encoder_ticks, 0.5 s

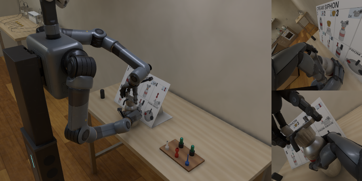R joints -19 7 -29 83 -30 16 105, 455 -22 91, 32 90 -29, 94 -33 1, 64, tips 15 5 124, 27 84 124, 6 86 124, -16 90 121. L joints 84 11 -96 68 -101 100 -22, 449 -38 193, -4 -2 -100, -12 -99 3, 92, tips 18 9 123, 28 -98 124, 6 -102 125, -17 -93 121. Torso joints 807. Base. Camera -368 -1128 1010, 54 69 -49, 78 -62 -1
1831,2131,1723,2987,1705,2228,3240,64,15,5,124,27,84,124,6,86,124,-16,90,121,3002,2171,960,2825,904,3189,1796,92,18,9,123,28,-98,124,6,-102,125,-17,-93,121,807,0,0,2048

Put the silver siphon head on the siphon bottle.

1836,2136,1718,2984,1706,2219,3248,49,19,33,123,27,69,124,6,78,123,-16,82,121,3099,2295,865,3147,660,2931,1407,77,16,-12,126,31,-83,126,2,-89,125,-17,-92,121,809,0,0,2048
